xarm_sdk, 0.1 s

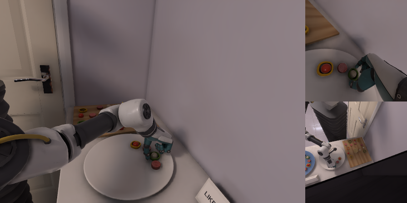R 394 -503 23, 0 0 -100, 91 -42 0, 29, tips 15 17 124, 15 77 125, 6 43 74, -9 40 66, -21 39 60. Base. Camera -52 -700 432, 82 43 -39, 50 -86 11
arm.set_servo_cartesian([394.0, -502.7, 23.2, 180.0, -0.2, 65.1])
arm.set_gripper_position(254)
arm.move_thumb(14.9, 16.5, 124.5)
arm.move_index(14.9, 77.1, 125.5)
arm.move_middle(6.4, 43.5, 74.0)
arm.move_ring(-9.5, 39.7, 66.3)
arm.move_little(-21.3, 39.2, 59.6)
base.move(0.0, 0.0, 0.0)

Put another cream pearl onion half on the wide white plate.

arm.set_servo_cartesian([396.3, -497.2, 43.7, 180.0, -0.3, 67.0])
arm.set_gripper_position(257)
arm.move_thumb(15.0, 16.4, 124.5)
arm.move_index(14.9, 76.4, 125.5)
arm.move_middle(6.5, 43.5, 74.1)
arm.move_ring(-9.5, 39.8, 66.3)
arm.move_little(-20.7, 39.3, 59.9)
